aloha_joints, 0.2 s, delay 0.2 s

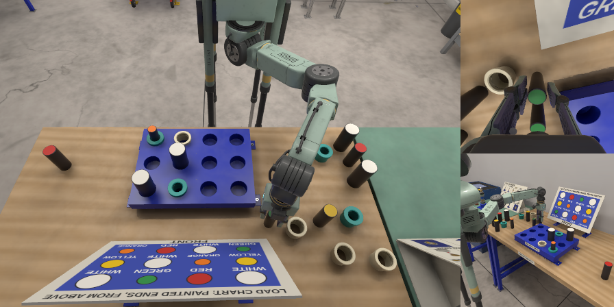R joints -42 102 87 70 -100 -97 -15, 843 64 75, 0 0 -100, -24 -97 0, 38. Torso joints 619. Base. Camera 1078 -81 770, -54 3 -84, 2 100 3
[-0.725, 1.773, 1.516, 1.215, -1.741, -1.688, -0.259, 0.31, 0.619, 0.000, 0.000, 0.000]

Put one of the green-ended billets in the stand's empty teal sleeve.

[-0.725, 1.773, 1.516, 1.215, -1.741, -1.688, -0.259, 0.16, 0.619, 0.000, 0.000, 0.000]
